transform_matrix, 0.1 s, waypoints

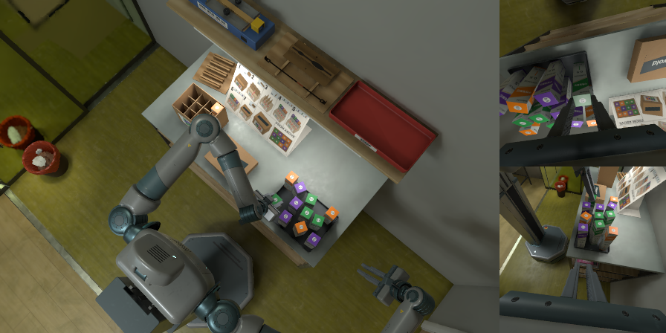R 524 -508 263, -2 57 -82, 100 4 0, 16. L 519 -79 176, 50 -3 -87, 6 100 -1, 40. Base. Camera 275 -261 1723, 17 22 -96, 68 -74 -5
right matrix: -0.035 0.999 -0.021 0.524 0.818 0.041 0.574 -0.508 0.574 0.002 -0.819 0.263; gripper: 0.016
left matrix: -0.865 0.057 0.498 0.519 0.046 0.998 -0.033 -0.079 -0.499 -0.006 -0.867 0.176; gripper: 0.040
base: 0.000 0.000 0.000

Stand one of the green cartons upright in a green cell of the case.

right matrix: -0.045 0.999 -0.028 0.524 0.817 0.053 0.575 -0.509 0.575 0.002 -0.818 0.262
left matrix: -0.864 0.057 0.500 0.519 0.050 0.998 -0.027 -0.079 -0.501 0.001 -0.866 0.178; gripper: 0.038
